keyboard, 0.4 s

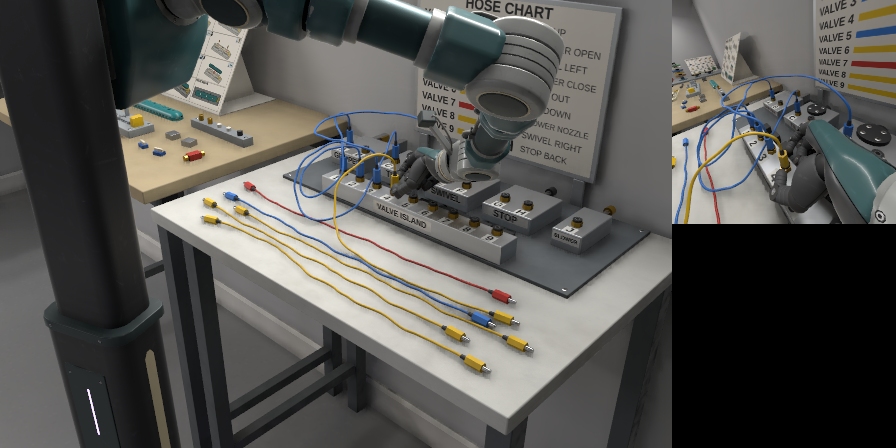R 95 541 1179, -70 69 18, 17 -8 98, 15, tips 18 27 106, 17 69 107, 6 44 70, -10 41 63, -21 40 56. Base. Camera 600, -1 46 89, 100 2 0

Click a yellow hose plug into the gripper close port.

> d21 r68 s34 e3 thumb 0 -1 1 index 0 0 1 middle 0 -1 1 ring 0 0 1 little 0 0 1
